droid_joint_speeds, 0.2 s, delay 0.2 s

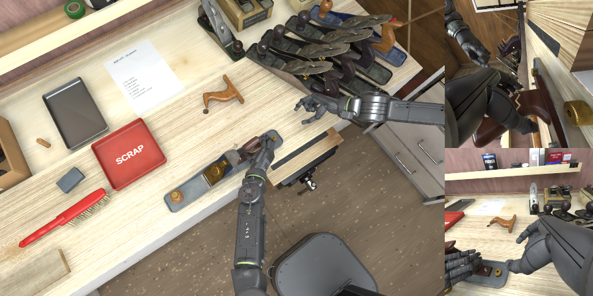R joints 60 44 -74 91 46 -31 87, 634 -115 149, 16 69 -71, 97 -23 0, 21, tips 13 16 105, 13 63 105, 5 36 62, -8 33 56, -18 33 50. L joints 53 27 -81 67 -10 8 13, 651 34 55, 81 -19 -56, 6 97 -24, 68, tips 13 1 105, 17 -80 106, 3 -79 105, -10 -80 102, -23 -81 90. Torso joints 879. Base. Camera 466 293 968, 26 -17 -95, -59 -81 -1

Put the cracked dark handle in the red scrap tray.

[0.00, 0.00, 0.00, 0.00, 0.00, 0.00, 0.00, 0.73, 0.000, 0.000, 0.000, 0.000, 0.000, 0.000, 0.000, 0.000, 0.000, 0.000, 0.000, 0.000, 0.000, 0.000, 0.000, 0.00, 0.00, 0.00, 0.00, 0.00, 0.00, 0.00, 0.16, 0.000, 0.000, 0.000, 0.000, 0.000, 0.000, 0.000, 0.000, 0.000, 0.000, 0.000, 0.000, 0.000, 0.000, 0.000, 0.000, 0.000, 0.000, 0.00]
